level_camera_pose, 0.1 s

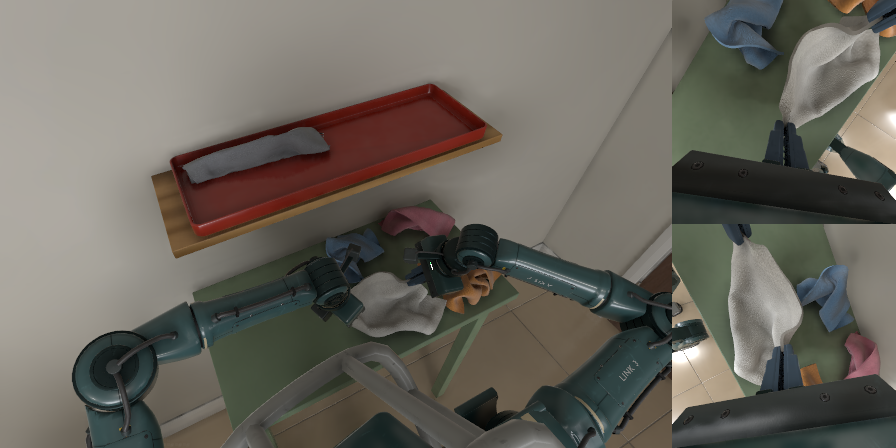R 157 710 473, -36 89 28, -23 -38 90, 3. L 0 723 414, 12 94 31, 74 13 -67, 4. Base. Camera 836, -1 75 67, 100 1 0
R539677368464589528477462590003 L500681353512594531574513433004 B500500500

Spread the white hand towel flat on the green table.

R536671365456588519472467590004 L495674347513594531567515428004
